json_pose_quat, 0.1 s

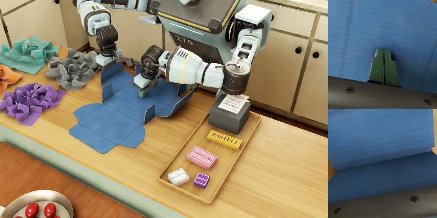R 473 -191 17, 0 -5 -100, 100 -2 0, 0. L 489 1 17, 1 -29 -96, -100 1 -1, 0. Base. Camera 1413 816 987, -60 -46 -65, -60 80 -1
{"right": {"position": [0.473, -0.191, 0.017], "rotation": [0.017, 0.713, 0.700, -0.018], "gripper": 0.000}, "left": {"position": [0.489, 0.001, 0.017], "rotation": [0.101, 0.696, -0.703, 0.109], "gripper": 0.000}, "base": [0.000, 0.000, 0.000]}

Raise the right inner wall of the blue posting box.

{"right": {"position": [0.476, -0.182, 0.034], "rotation": [0.012, 0.713, 0.701, -0.016]}, "left": {"position": [0.489, -0.003, -0.001], "rotation": [0.107, 0.695, -0.703, 0.107], "gripper": 0.005}}
